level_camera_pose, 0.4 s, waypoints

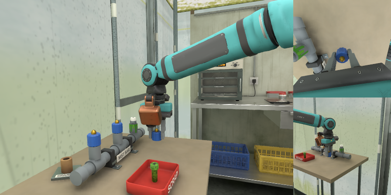R 32 213 687, 0 100 0, 96 0 -29, 35. Camera 277, 0 10 99, 100 3 0
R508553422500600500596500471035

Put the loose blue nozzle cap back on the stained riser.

R496536431500600500598500517000
